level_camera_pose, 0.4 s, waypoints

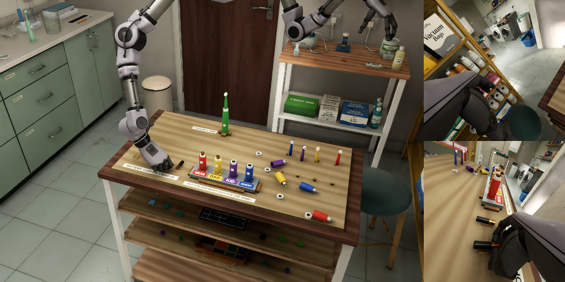R -194 940 1142, 10 97 24, 77 7 -63, 0, tips 15 35 106, 22 57 110, 5 43 68, -11 40 60, -27 37 55. L 648 492 1429, 0 100 0, -75 0 66, 96, tips 15 12 123, 26 -105 124, 5 -106 125, -16 -106 122, -40 -102 103. Base. Camera 953, 0 58 82, 100 0 0
R452735536510597524577507437000t500500500i500500500m500500500r500500500l500500500 L662623607500600500425500566096t500500500i500500500m500500500r500500500l500500500 B500500500

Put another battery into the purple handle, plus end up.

R450730536503597525579513440001t504513495i499484490m500500496r500501496l500501497 L662623608
